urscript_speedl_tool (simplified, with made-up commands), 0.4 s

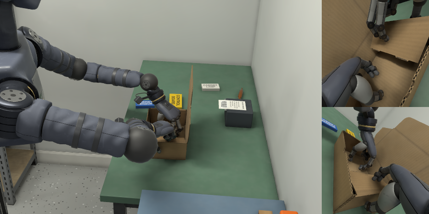R 32 921 1310, 30 93 22, 57 -36 74, 58, tips 15 8 124, 24 77 125, 6 86 125, -10 41 66, -22 39 59. L 47 968 1446, 0 100 2, -84 0 54, 39, tips 14 -20 124, 23 -72 125, 6 -74 125, -10 -41 65, -21 -39 59. Base. Camera 1785, 1 50 86, 100 -2 0

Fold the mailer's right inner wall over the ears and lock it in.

right: speedl(in_tool([0.021, -0.014, 0.021, 0.14, -0.07, -0.67]), a=5)
right: rq_move(136)
right: set_thumb([0.001, 0.024, 0.000])
right: set_index([0.000, -0.003, 0.000])
right: set_middle([0.000, -0.019, 0.000])
right: set_ring([0.000, -0.001, -0.008])
right: set_little([0.002, 0.000, -0.005])
left: speedl(in_tool([0.000, 0.000, 0.000, 0.00, 0.00, 0.00]), a=5)
left: rq_move(150)
left: set_thumb([0.000, 0.000, 0.000])
left: set_index([0.000, 0.000, 0.000])
left: set_middle([0.000, 0.000, 0.000])
left: set_ring([0.000, 0.000, 0.000])
left: set_little([0.000, 0.000, 0.000])
set_base([0.000, 0.000, 0.000])
